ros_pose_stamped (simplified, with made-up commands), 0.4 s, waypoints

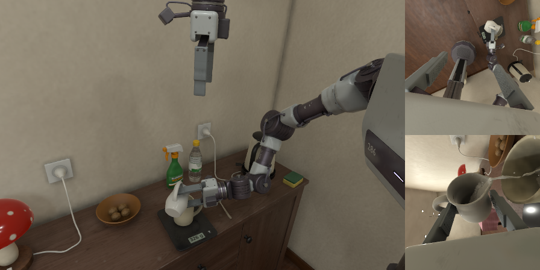R 597 -196 170, 94 32 -13, -4 -27 -96, 71. L 511 -66 620, 0 0 -100, 0 -100 0, 104. Camera 443 465 754, 11 -89 -44, -99 -14 5
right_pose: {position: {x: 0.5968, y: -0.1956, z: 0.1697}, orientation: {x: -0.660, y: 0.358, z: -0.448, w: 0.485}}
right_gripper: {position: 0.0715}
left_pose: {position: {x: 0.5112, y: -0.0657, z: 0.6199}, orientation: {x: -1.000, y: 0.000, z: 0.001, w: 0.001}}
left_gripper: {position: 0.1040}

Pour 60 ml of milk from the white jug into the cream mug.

right_pose: {position: {x: 0.5955, y: -0.1979, z: 0.1730}, orientation: {x: -0.631, y: 0.378, z: -0.434, w: 0.521}}
right_gripper: {position: 0.0564}
left_pose: {position: {x: 0.5109, y: -0.0658, z: 0.6200}, orientation: {x: -1.000, y: 0.000, z: 0.000, w: 0.001}}
